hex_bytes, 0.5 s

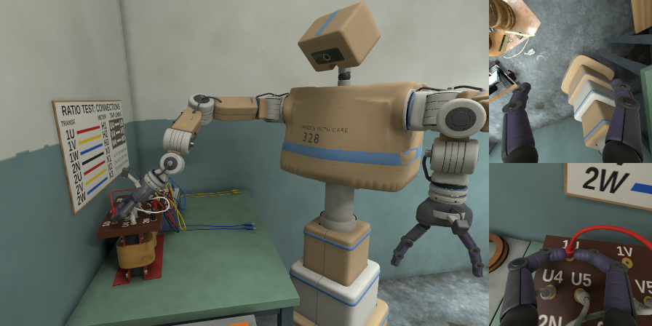R -399 331 730, -75 61 -25, -33 -2 94, 7, tips 0 -13 129, 0 11 130. L 392 349 497, 0 100 0, -96 0 28, 126, tips 0 75 146, 0 -74 147. Base. Camera 531, -1 23 97, 100 3 0

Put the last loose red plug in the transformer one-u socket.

7847F885C800800800FFF8008567B48007937848017FB801800800800000800800800800800800800800800
